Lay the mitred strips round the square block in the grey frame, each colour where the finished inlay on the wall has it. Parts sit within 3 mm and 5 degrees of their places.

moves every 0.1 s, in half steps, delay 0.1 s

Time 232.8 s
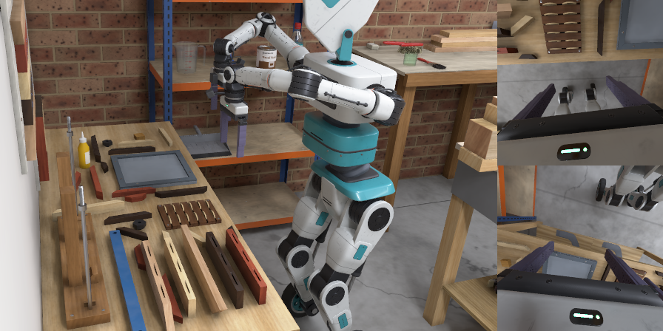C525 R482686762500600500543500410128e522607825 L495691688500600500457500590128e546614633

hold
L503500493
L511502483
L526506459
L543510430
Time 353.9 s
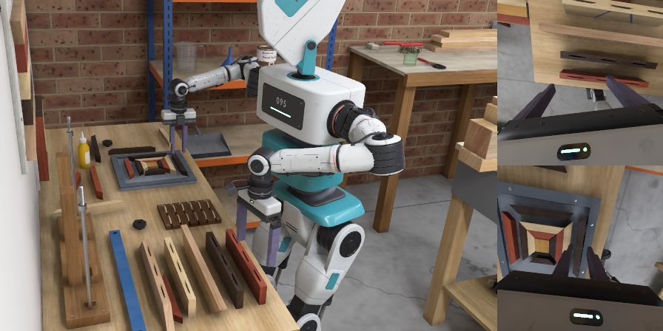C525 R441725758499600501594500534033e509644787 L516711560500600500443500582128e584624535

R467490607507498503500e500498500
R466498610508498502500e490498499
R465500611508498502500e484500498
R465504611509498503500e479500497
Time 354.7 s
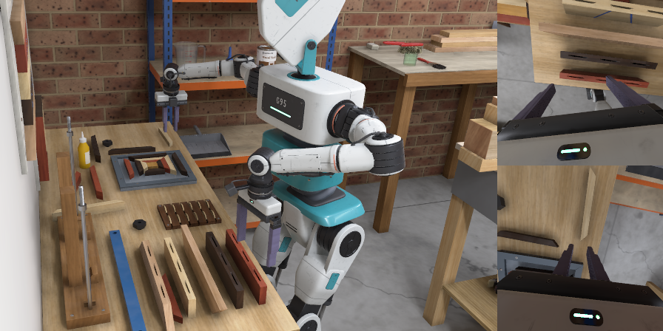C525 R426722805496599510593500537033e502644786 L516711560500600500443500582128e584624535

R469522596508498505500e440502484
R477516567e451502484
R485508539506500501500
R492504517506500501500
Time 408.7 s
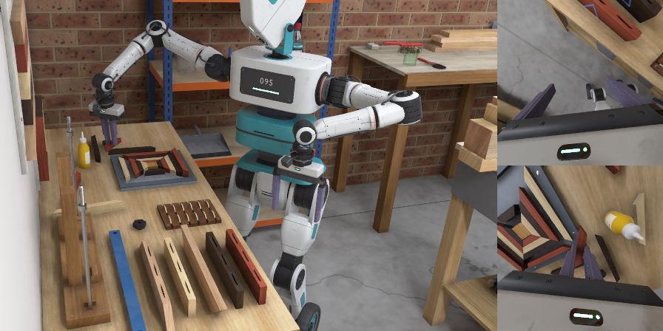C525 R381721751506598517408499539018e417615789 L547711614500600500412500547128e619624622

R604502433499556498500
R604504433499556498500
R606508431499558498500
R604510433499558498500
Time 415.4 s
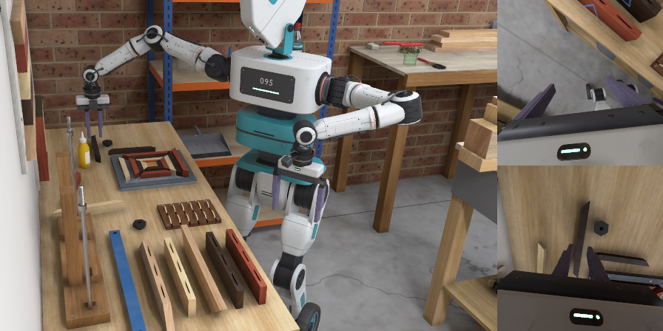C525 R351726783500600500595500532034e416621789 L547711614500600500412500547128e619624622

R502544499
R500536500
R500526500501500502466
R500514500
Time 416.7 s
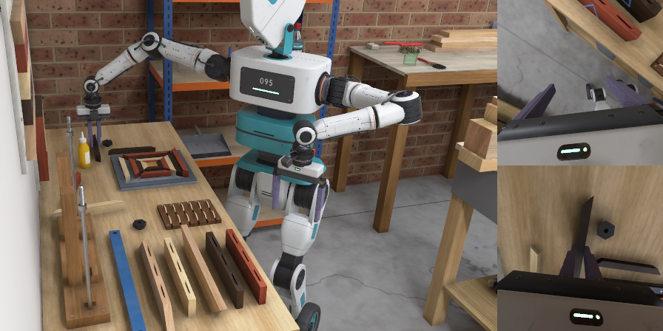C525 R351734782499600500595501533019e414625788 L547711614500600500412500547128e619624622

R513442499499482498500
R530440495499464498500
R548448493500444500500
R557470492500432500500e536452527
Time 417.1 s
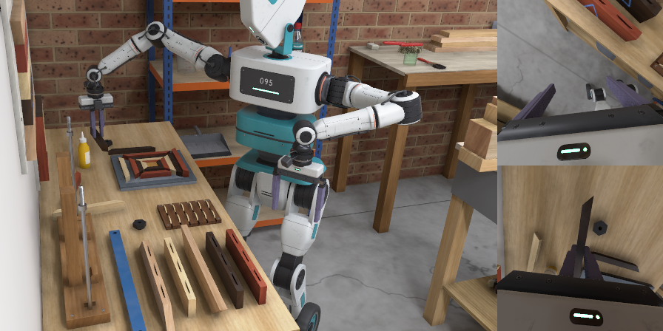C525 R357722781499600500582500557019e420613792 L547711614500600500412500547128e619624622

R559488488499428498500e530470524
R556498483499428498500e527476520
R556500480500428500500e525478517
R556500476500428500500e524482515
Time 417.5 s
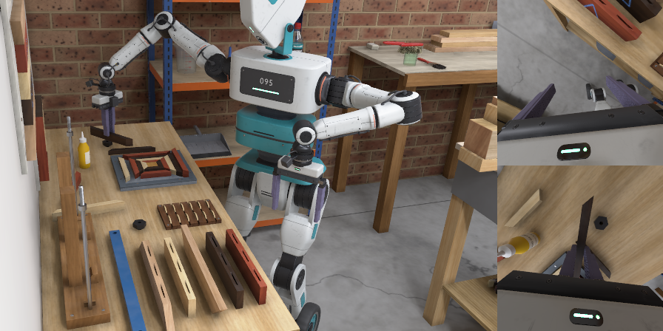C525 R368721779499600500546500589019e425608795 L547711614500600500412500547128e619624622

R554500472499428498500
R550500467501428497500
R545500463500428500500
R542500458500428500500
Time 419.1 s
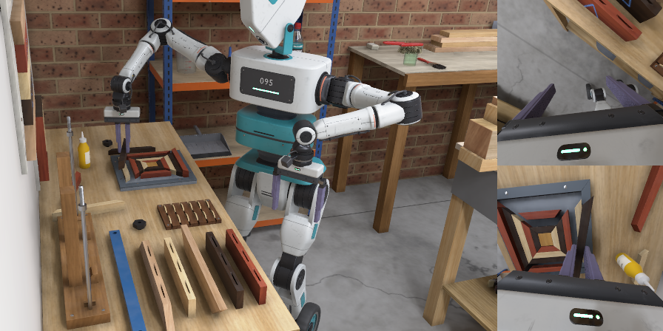C525 R390721736500600500401500483019e421615794 L547711614500600500412500547128e619624622

R497498481501476502500
R500500493500488500500
R501500497
hold
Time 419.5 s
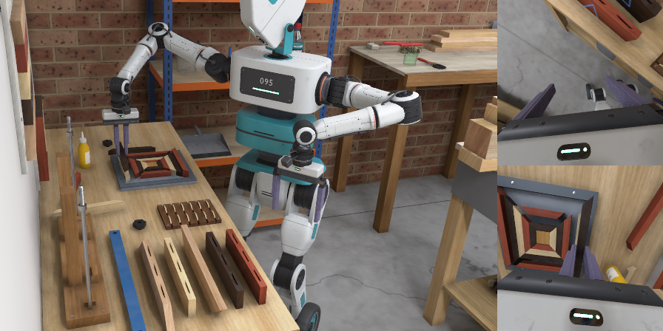C525 R390721732500600500406500467019e418618792 L547711614500600500412500547128e619624622

hold
R484514494
R471528488
R477540491
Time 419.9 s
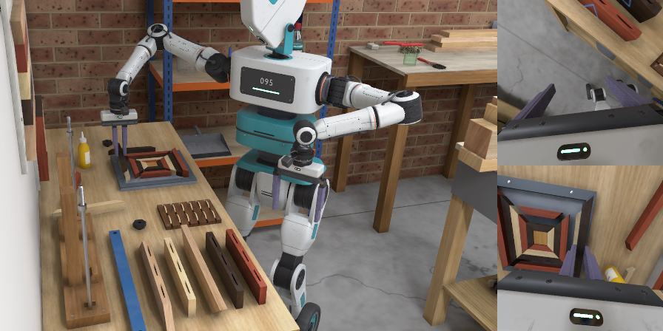C525 R388723731500600500406500467019e418619792 L547711614500600500412500547128e619624622

R493544497501500502500
R510532505
R520516509
R524504511
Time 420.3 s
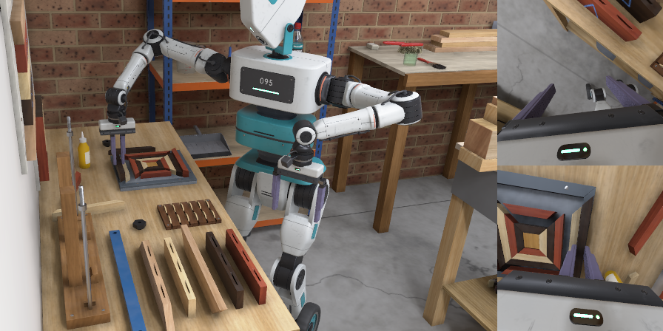C525 R388731731499600500406499467019e415624789 L547711614500600500412500547128e619624622

R523500509
R516500506502500499500
R509502503
R503502501503500501500
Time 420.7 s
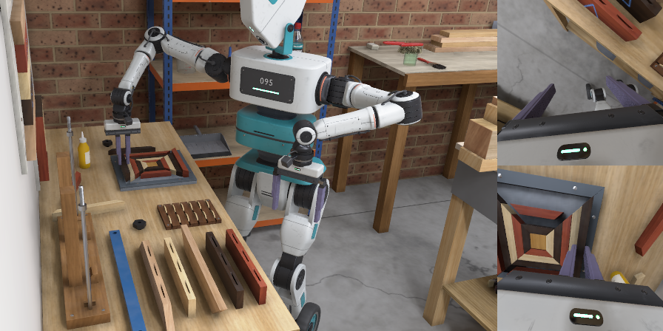C525 R391731733500600501406500467019e416622790 L547711614500600500412500547128e619624622

R502504499506500501500
R502506496503500501500
R502508496
R499510498496500498500
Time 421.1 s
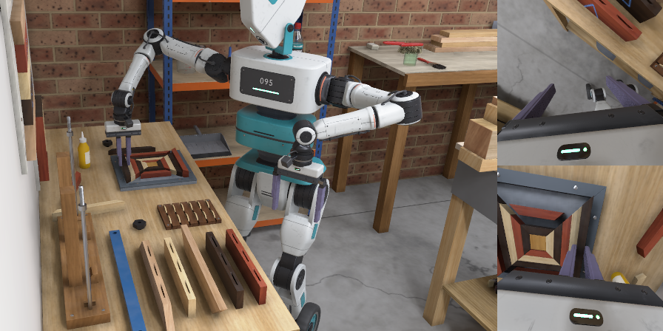C525 R392733732499600503406500467019e415624789 L547711614500600500412500547128e619624622

R497508502494500499500
R497504502
hold
hold
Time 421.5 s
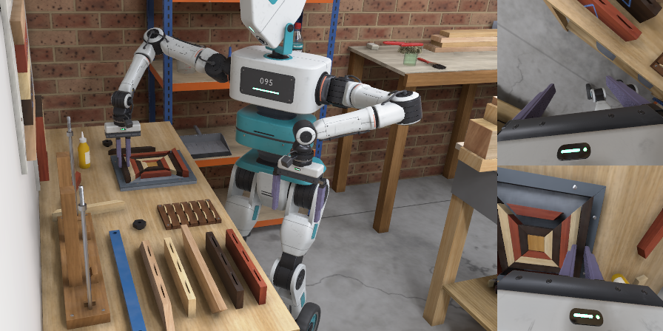C525 R391734732500600500406500467019e415623789 L547711614500600500412500547128e619624622

R500500500500500500515
hold
hold
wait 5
R500488500
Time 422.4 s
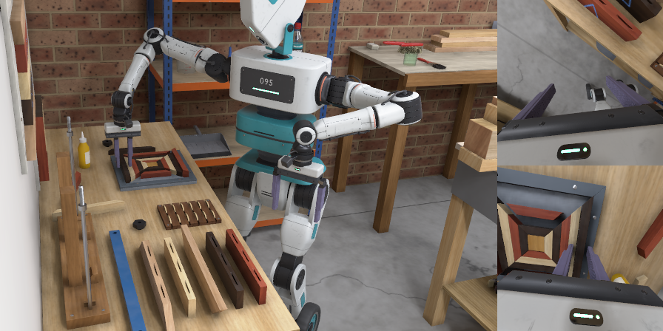C525 R391734732500600500406500467034e415623789 L547711614500600500412500547128e619624622

R501474502
R497458509
R489450524
R475456550499502503500e532460527
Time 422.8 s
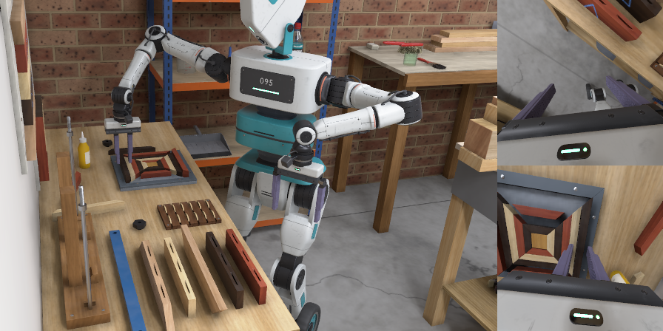C525 R391727734499600500406499467034e418617792 L547711614500600500412500547128e619624622

R460470574499504506500
R443486585497504507500
R430496583497502507500
R418500572499502506500
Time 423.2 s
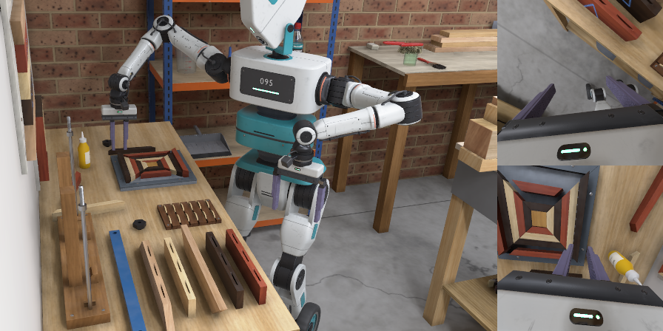C525 R382721748496600499405496469034e424611796 L547711614500600500412500547128e619624623

R409500559500504507500
R402502540498504508500
R395506523498504508500
R391512501498504508500
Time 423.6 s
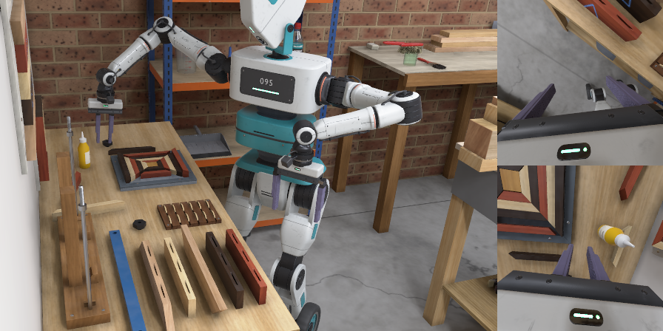C525 R363722761491600497405491471034e423614796 L547711614500600500412500547128e619624623

R390518485498502508500
R397520474501502509500
R410520468501502509500
R438514474500502507500
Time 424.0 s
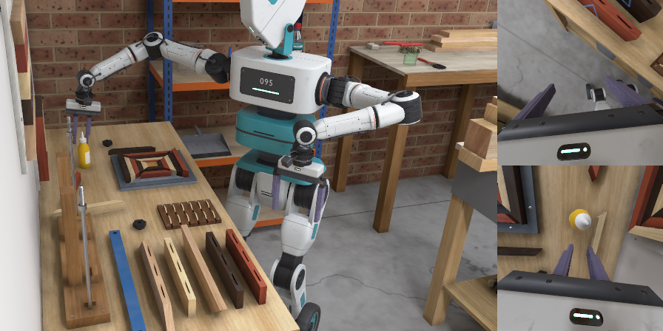C525 R340725759486599496405486474034e413630788 L547711614500600500412500547128e619624623

R465508482
R485502491
R495502496
hold
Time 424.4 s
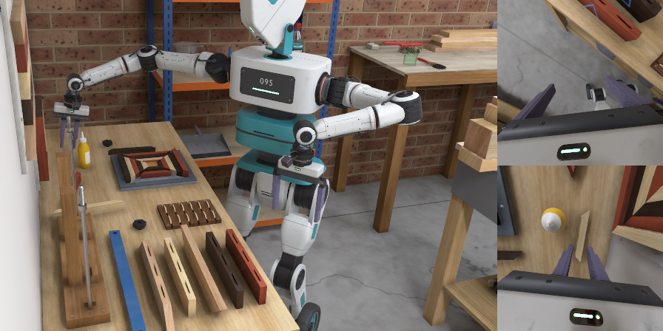C525 R330727755484599496405483474034e410639781 L547711614500600500412500547128e619624623

hold
R496514500500502500500
R493532500
R492546498
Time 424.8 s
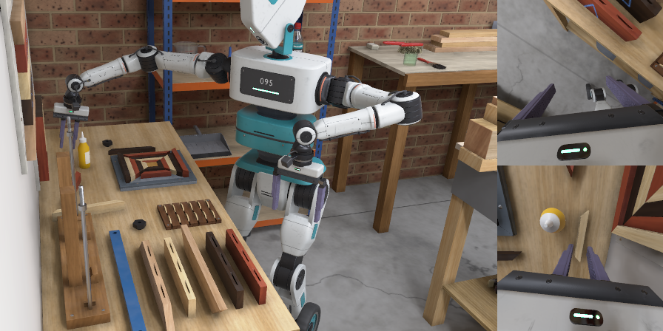C525 R330729755483598496405483475034e409641779 L547711614500600500412500547128e619624623

R493548500
R494540499
R494528499500500500466
R497516499
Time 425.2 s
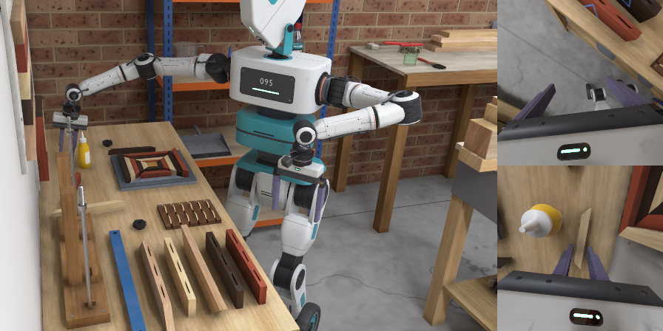C525 R328738755483599496405483475034e408646775 L547711614500600500412500547128e619624623

hold
R500502500
hold
hold
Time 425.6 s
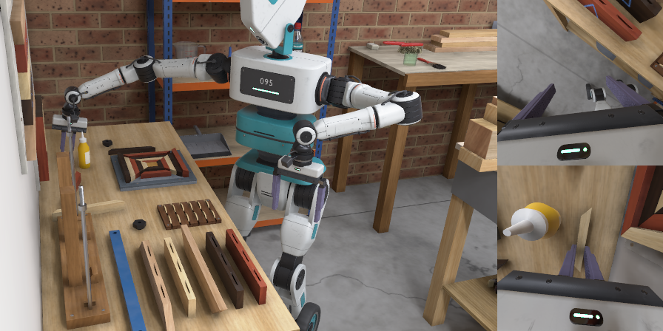C525 R328739755483599496405483475019e408647774 L547711614500600500412500547128e619624623

hold
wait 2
R500488500
R500472500
R500448500
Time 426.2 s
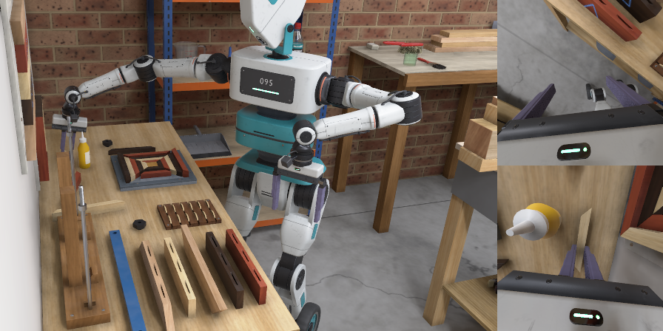C525 R328738754484599496405483475018e408647775 L547711614500600500412500547128e619624623

R500432500
R500426500
R500428500
R500428500
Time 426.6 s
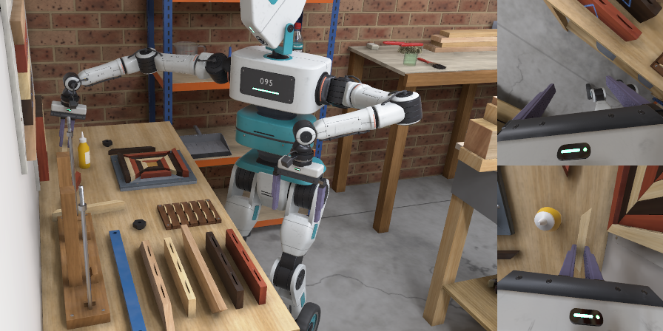C525 R328722754483599496405483475018e409639780 L547711614500600500412500547128e619624623

R500428500
R500428500
R500430500
R500430500
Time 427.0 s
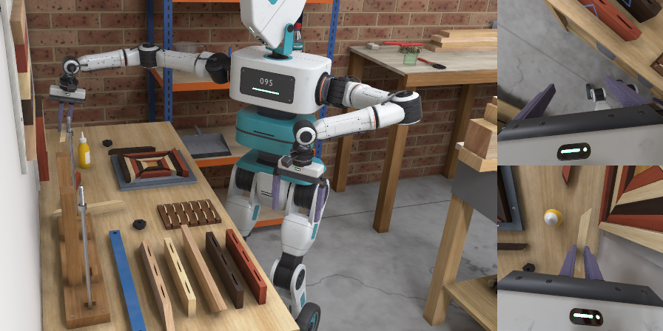C525 R328706754483599496405483475018e410635782 L547711614500600500412500547128e619624623

R502430499
R511436495
R526448488
R556468476e527466545
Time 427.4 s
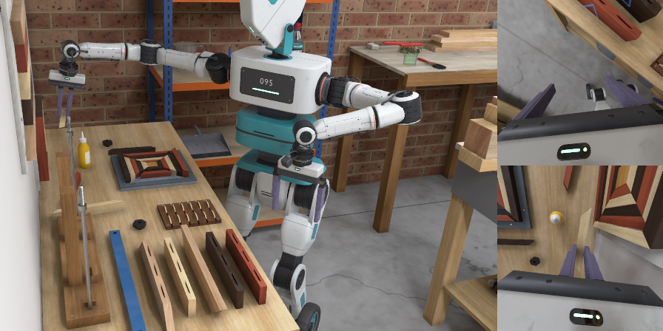C525 R330693754483599496405483475018e411634783 L547711614500600500412500547128e619624623

R587490465500498500500e539456560
R609500458499494498500e547456562
R617502455498484497500
R615502454500464493500
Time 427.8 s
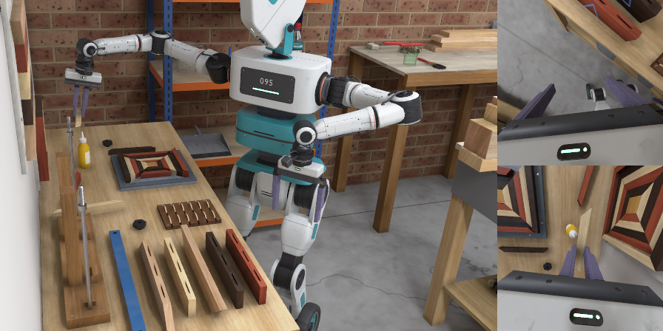C525 R352690745483598495406482470018e421623797 L547711614500600500412500547128e619624622

R614502452502446492500
R614504452503436491500
R617508453503432491500e513498513
R615526454505430492500e506502506
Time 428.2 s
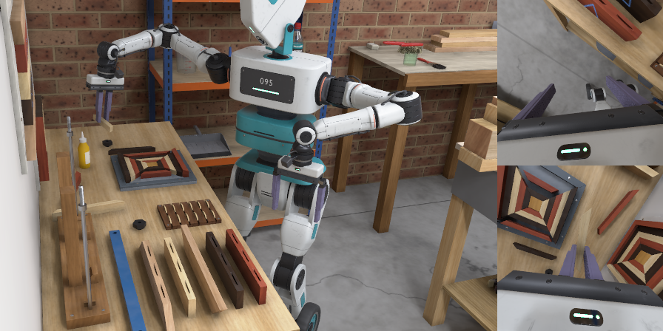C525 R377691735490599492428488431018e426620802 L547711614500600500412500547128e619624622

R615548454507430493500e494504494
R614566452507430493500e482514488
R614574452506430494500
R611576454507430496500
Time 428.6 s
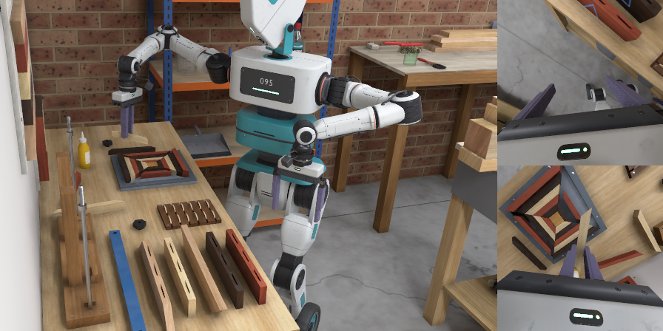C525 R399702726497600495467494406018e424621801 L547711614500600500412500547128e619624623

R604576459508430497500
R579574468506434498500
R551570479506440501500
R525550491504460500500
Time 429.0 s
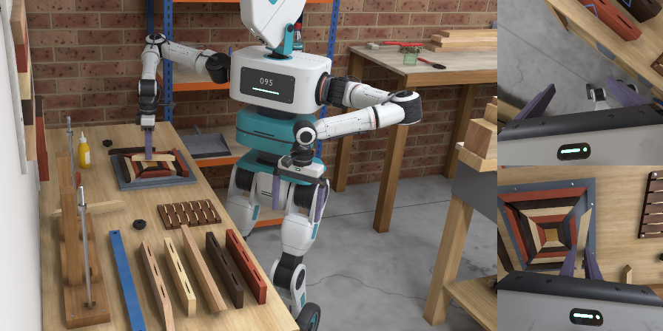C525 R419719718500600500518500402018e415628791 L547711614500600500412500547128e619624622

R508528497502478499500
R498512501500490500500
R498504501
hold
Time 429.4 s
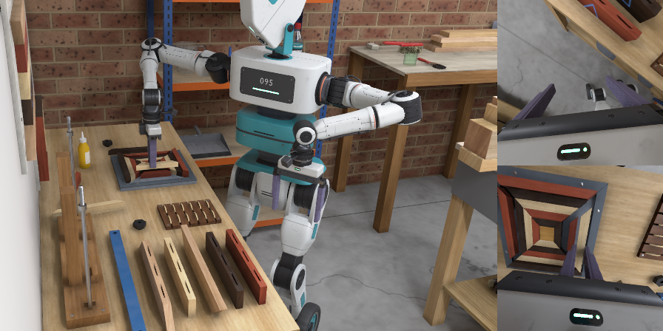C525 R421725717499600501533501406018e413632787 L547711614500600500412500547128e619624622

hold
R498516501
R497532502
R498538504
R499534506
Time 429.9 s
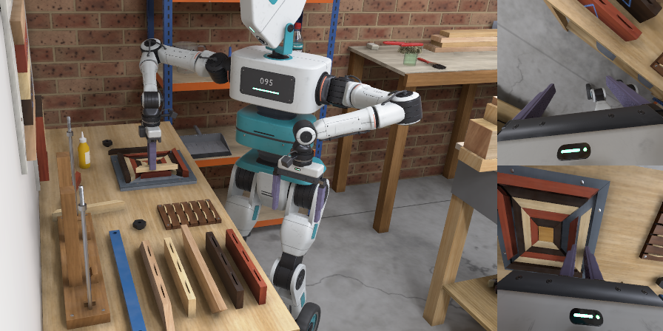C525 R421728717499600501533501406018e412633786 L547711614500600500412500547128e619624622

R494524513
R491512523
R490504525
R494500523
